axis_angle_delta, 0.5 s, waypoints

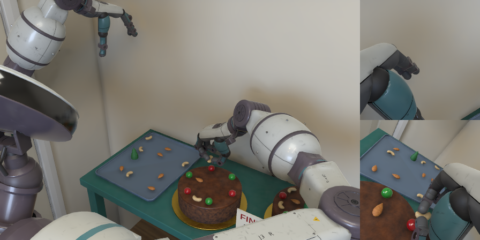R 767 -36 954, 2 5 -100, 15 99 5, 0, tips 24 43 133, 28 70 135, 9 56 80. L 790 345 1289, 22 -1 -97, -97 12 -22, 119, tips 22 14 152, 30 -130 154, 6 -130 154. Camera -131 -520 1726, 71 48 -52, 55 -84 -2

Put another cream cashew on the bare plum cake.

right position: -3.4 -10.2 -0.8; rotation: -0.01 0.06 1.00 12.1; gripper: 0.0; thumb: 0.1 0.3 -0.1; index: 0.1 -0.3 -0.2; middle: 0.0 -0.1 0.1
left position: 0.0 0.0 0.0; rotation: 0.87 0.27 0.42 0.1
